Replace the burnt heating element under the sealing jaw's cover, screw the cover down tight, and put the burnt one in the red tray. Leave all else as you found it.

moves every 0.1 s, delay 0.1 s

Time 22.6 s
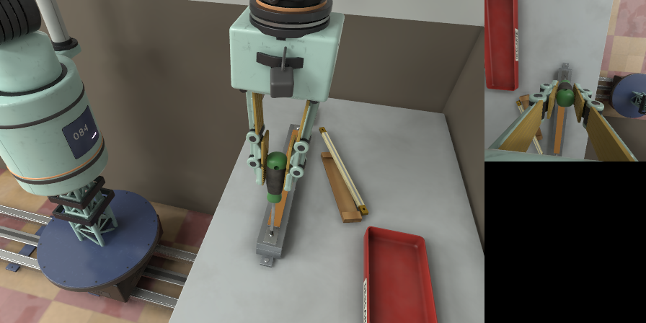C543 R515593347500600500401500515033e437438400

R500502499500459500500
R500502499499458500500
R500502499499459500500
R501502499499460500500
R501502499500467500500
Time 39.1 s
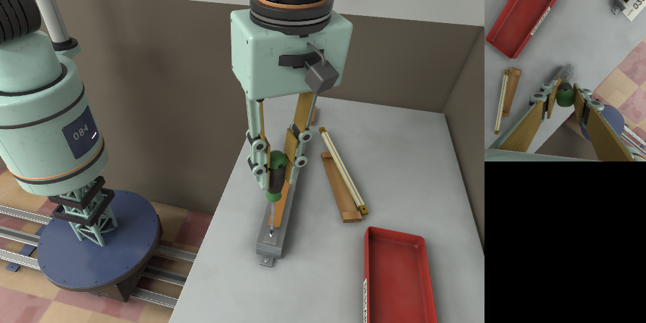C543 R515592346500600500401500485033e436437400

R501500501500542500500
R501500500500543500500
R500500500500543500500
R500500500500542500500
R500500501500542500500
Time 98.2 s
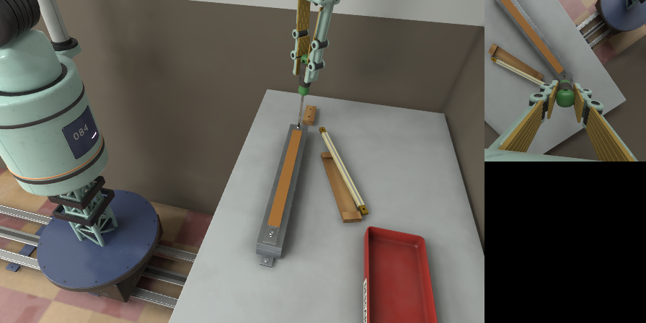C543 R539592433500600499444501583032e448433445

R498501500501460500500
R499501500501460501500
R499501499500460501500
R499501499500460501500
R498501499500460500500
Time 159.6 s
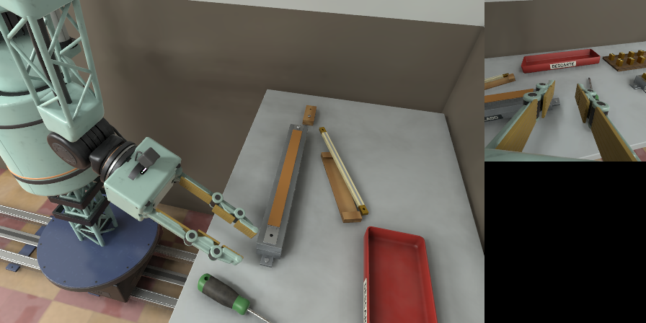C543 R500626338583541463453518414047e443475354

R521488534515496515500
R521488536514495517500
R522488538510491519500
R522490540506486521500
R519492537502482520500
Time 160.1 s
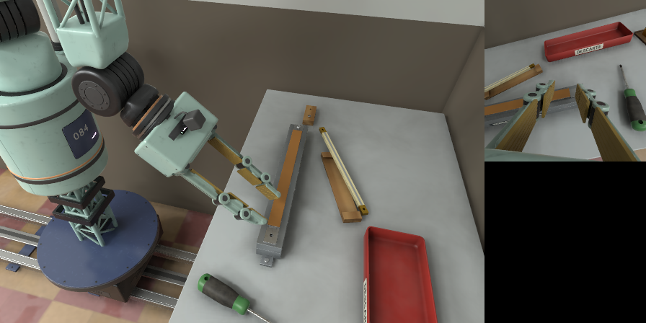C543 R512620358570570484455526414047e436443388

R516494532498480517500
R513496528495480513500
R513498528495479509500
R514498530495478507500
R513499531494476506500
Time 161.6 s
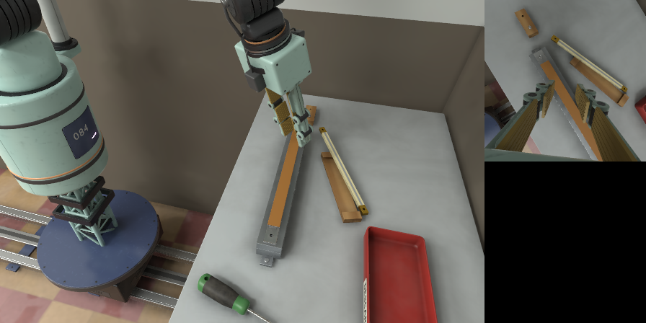C543 R532618408530595512562490422047e448438420

R509505533492475508500
R509505533492475509500
R509506532491476510500
R508509528492479511500
R506512523493484510500
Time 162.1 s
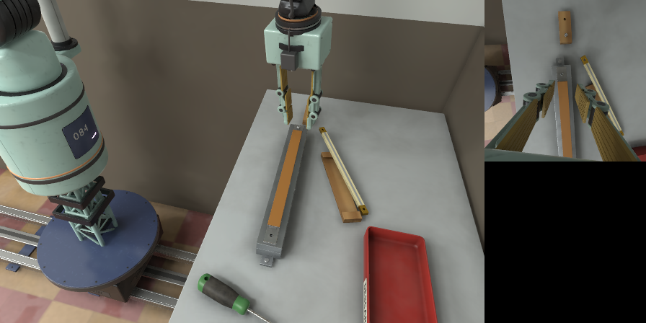C543 R537621426511599506591493459047e458443435

R504513512496490507500
R501510505
R499505501
R499502500500500499500
R500500500
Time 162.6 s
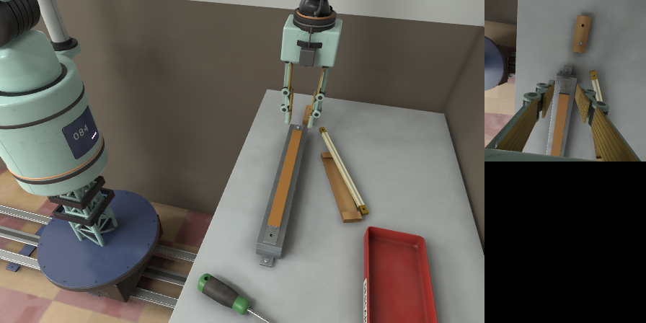C543 R538626432499600500597501475047e466449441

hold
R501500500500500500471
R501503500
R501506500
R500509500
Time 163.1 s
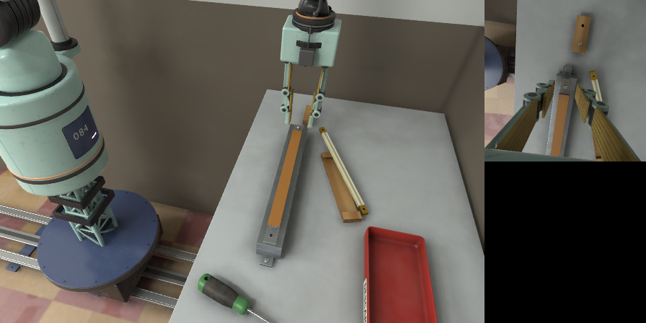C543 R539626432500600500597500475044e466449442

R500509500500501500500
R500508500
R500506500
hold
hold
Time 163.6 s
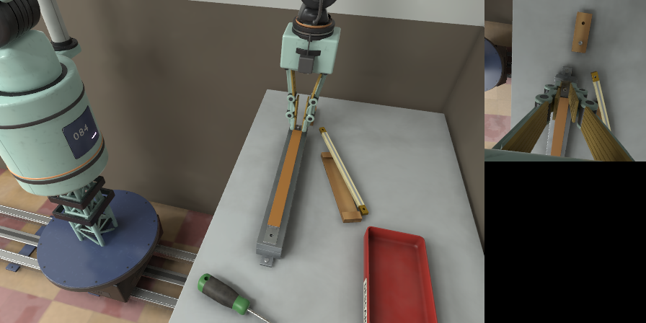C543 R539630432500600500597500474018e469451441

hold
R500500500500500500490
hold
hold
hold
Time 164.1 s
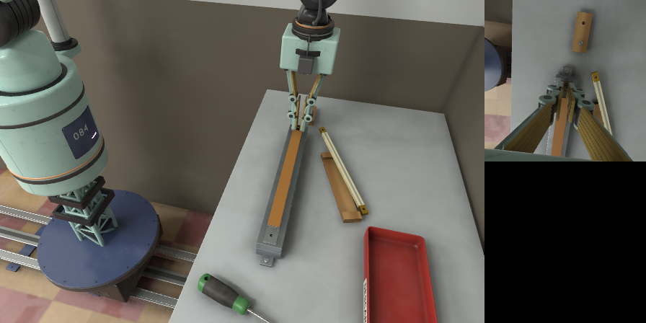C543 R539630432500600500597500474009e469451441

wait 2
R500498500
R500495500
R500491500
R501488503
R505486512
R510486523
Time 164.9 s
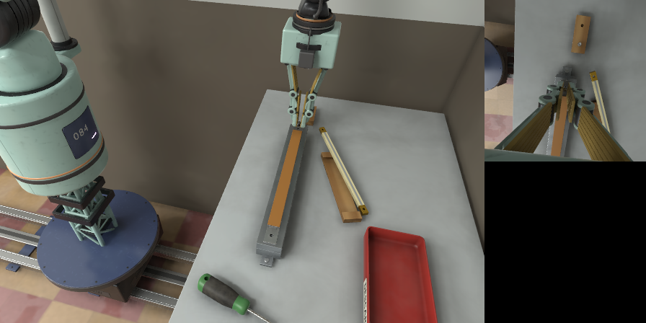C543 R539626433500600500597500474009e467449442

R517490537
R521495548
R523502551
R520507547
R515515536501499499500
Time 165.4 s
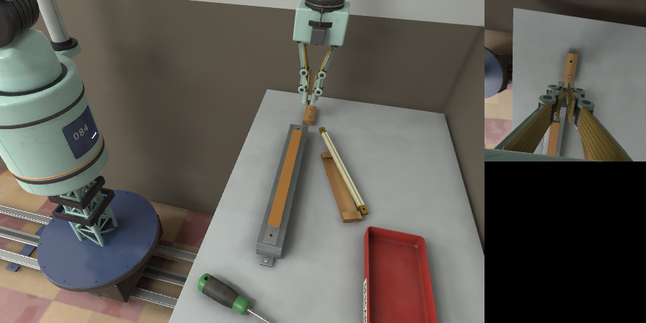C543 R548623454499600499597501474009e469451454

R511520525
R506520514
R504515508
R501507503
hold
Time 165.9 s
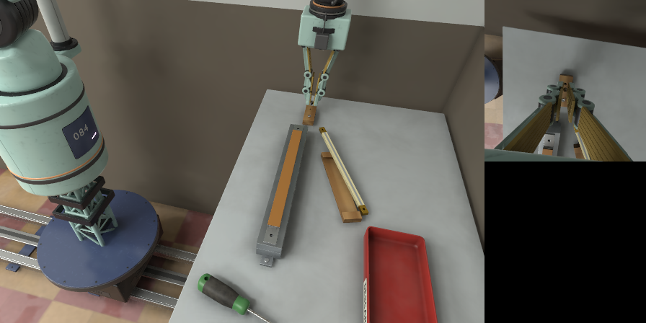C543 R552631464499600499597500475009e475458461

hold
hold
R500502501
R500505501
R500508502
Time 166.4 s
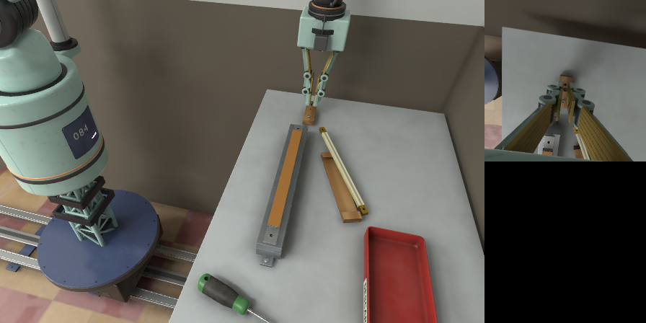C543 R552632465500600500597500475009e475458461

R500509502
R500509501
R500508500
R500506500
R500504501
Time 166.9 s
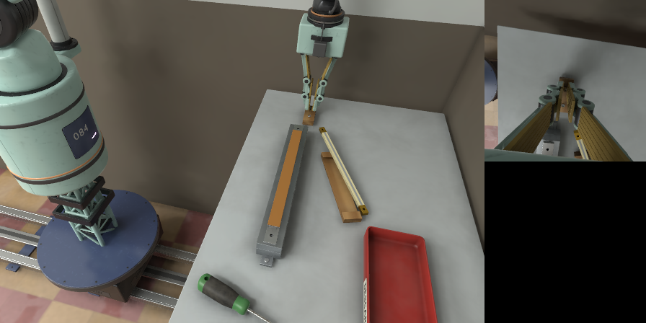C543 R552637465500600500597500475009e478461462

hold
hold
hold
R500500500500501500509
hold
R500500499500500500500
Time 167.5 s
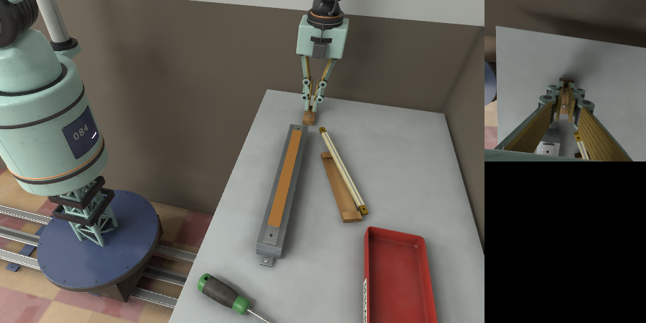C543 R552637465500600500597500474009e478461462

hold
R500500500
hold
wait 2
R500497500500500500520
R500492500
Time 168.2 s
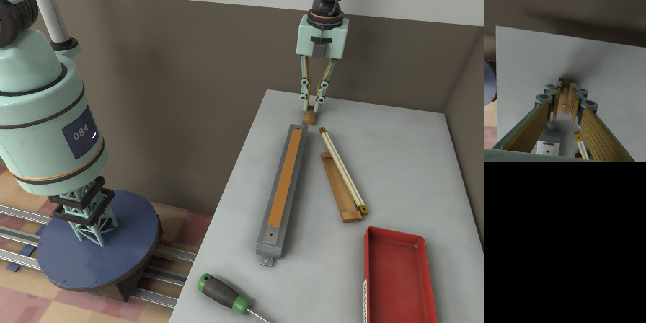C543 R552637465500600500597500474018e478461462

R499484498
R499477495
R496469488
R493465480
R489469468
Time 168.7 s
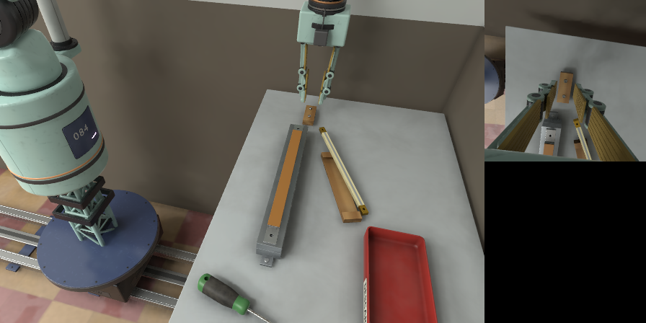C543 R551626462500600500597499474038e473455460

R486479458
R483491450
R481497445
R481500443
R481501443
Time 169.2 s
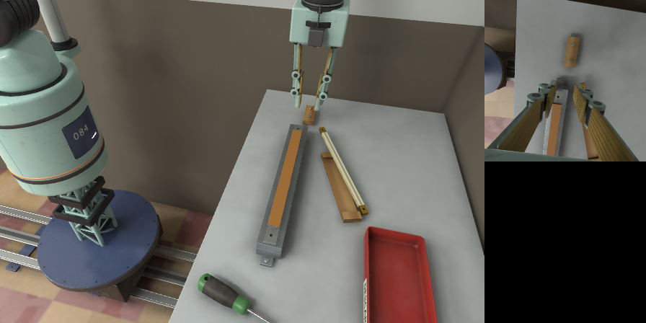C543 R543618438501600501597499474038e464447447

R480501444
R480500444
R481500443
R481500443
R482500446
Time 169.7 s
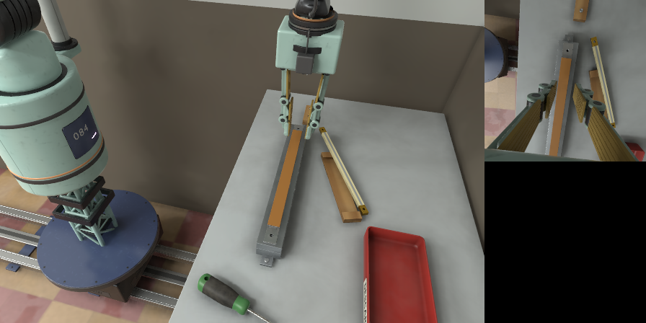C543 R534619409501600501597500474038e459445429

R483500451
R488500463
R493500477
R497500490
hold
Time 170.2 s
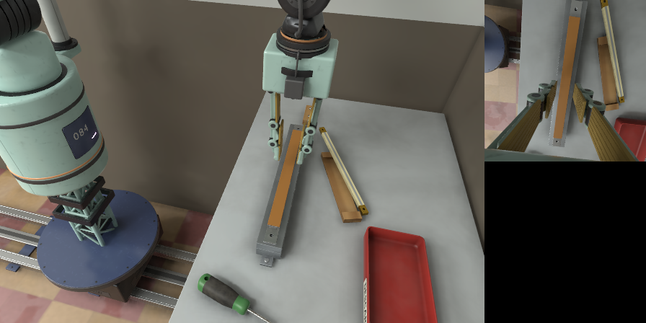C543 R527619389501600501597500474038e455444416

hold
hold
R500505500
R500511500
R501519500
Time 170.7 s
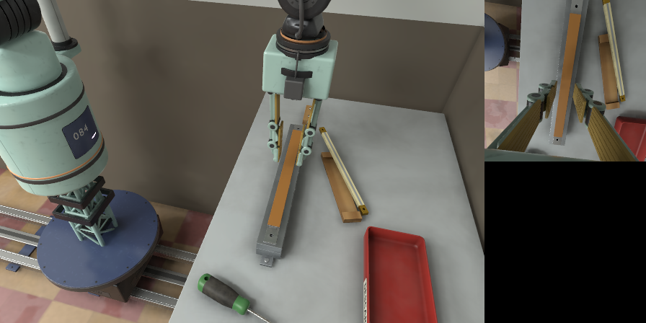C543 R527620389500600500597500474038e455445417

R501523500
R500522500
R500517500
R499511501
R500508501
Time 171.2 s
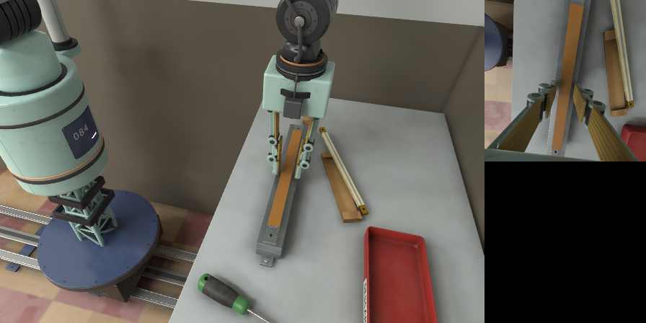C543 R527630389500600500597500474038e461450415

hold
R500500500
hold
hold
R500500500500500500462
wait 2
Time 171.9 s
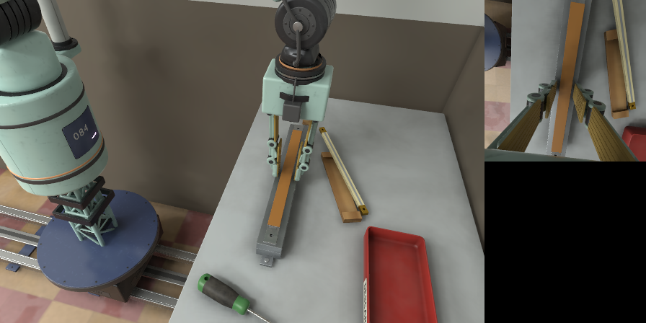C543 R527631389500600500597500474038e462451414

hold
hold
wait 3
R500498500
R499495500
R498490500
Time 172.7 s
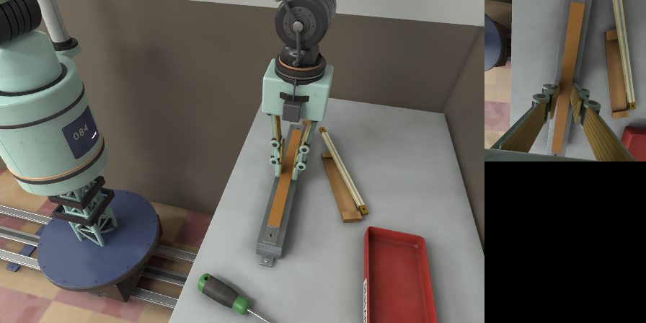C543 R527631389500600500597500474025e462451414

R493487501
R481488505
R468492509
R462501511
R463513510
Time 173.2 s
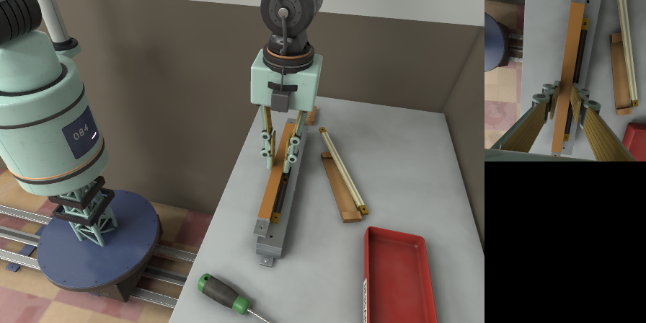C543 R520626391501600499597499474025e456445416

R474524507
R485529504
R494527502
R498521501
R500512500
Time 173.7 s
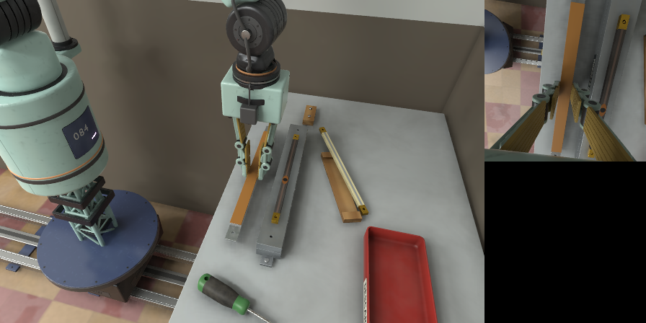C543 R508638394500600500597500474025e459449414

R500506500
hold
hold
hold
R500500500500500500513
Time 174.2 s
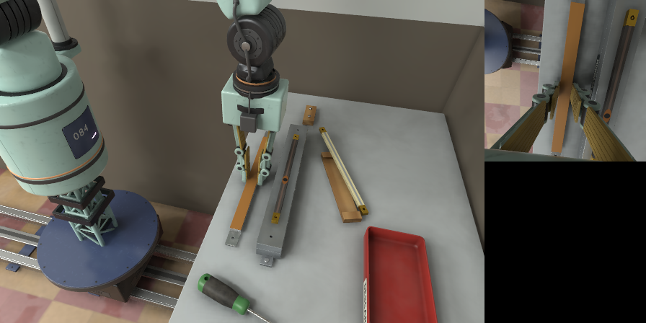C543 R508641394500600500597500474025e460450413

hold
hold
hold
hold
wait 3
R500497500
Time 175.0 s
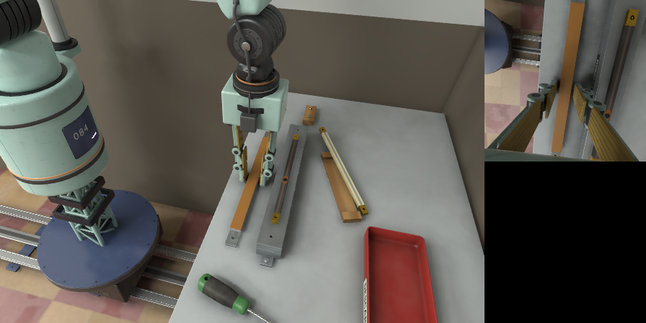C543 R508641394500600500597500474038e460450413

R500493500
R501486500
R502478499
R505467498
R509460497
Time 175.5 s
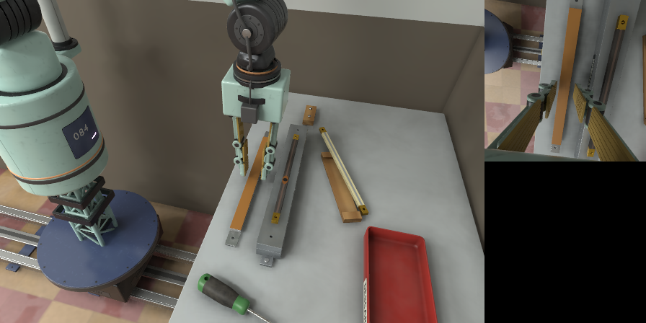C543 R508634394500600500597500474038e457447415

R516457496
R523459494
R531470491
R536483490
R532494491
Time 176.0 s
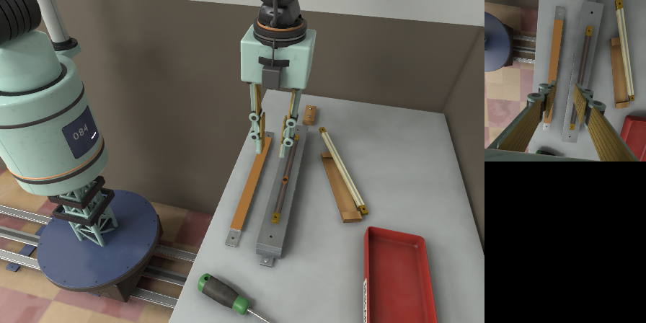C543 R521614390500600500597500474038e450440418

R521499494
R510501497
hold
hold
hold
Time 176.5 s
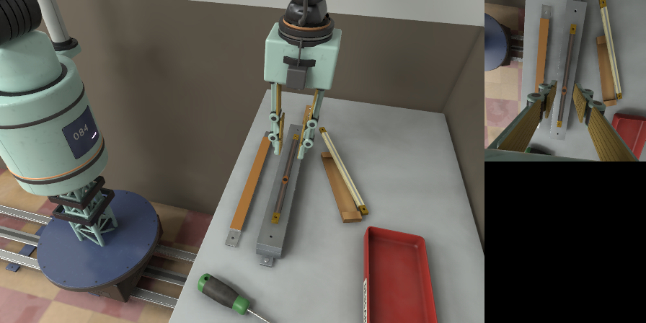C543 R527614389499600500597500474038e453442418

R500508500500500500492
R501516500
R501527500
R501531501
R500530501
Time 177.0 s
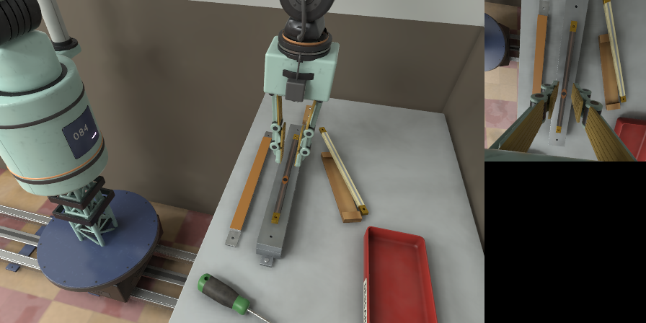C543 R527622389499600500597501474030e456446416

R500525501
R500516500
R500510500
hold
R500501500
